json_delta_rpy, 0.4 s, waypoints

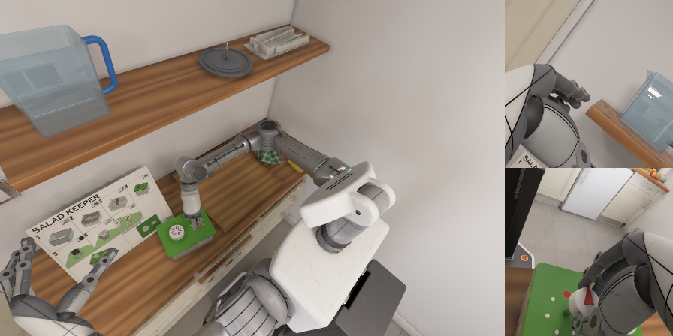R 468 92 161, -1 0 -100, -83 55 1, 28, tips 15 28 134, 26 72 135, 7 73 135, -11 46 60. L 361 410 635, 77 -62 -16, -64 -73 -24, 104, tips 9 10 133, 25 -112 135, 6 -113 135, -11 -113 131. Base. Camera 91 331 1083, 35 -52 -78, -70 -70 15

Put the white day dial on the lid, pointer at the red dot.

{"right": {"position": {"x": 0.2, "y": -0.5, "z": -9.3}, "rotation": {"roll": 1.0, "pitch": -0.5, "yaw": -1.0}, "grip": 0.13, "thumb": {"thumb_x": -1.1, "thumb_y": 13.8, "thumb_z": -3.9}, "index": {"index_x": -1.1, "index_y": -6.1, "index_z": -1.1}, "middle": {"middle_x": -0.2, "middle_y": -5.9, "middle_z": -1.9}, "ring": {"ring_x": 0.0, "ring_y": -0.8, "ring_z": 0.6}}, "left": {"position": {"x": 0.2, "y": 1.1, "z": -0.3}}, "base": {"forward": 0.0, "left": -0.1, "turn_left": 0.0}}
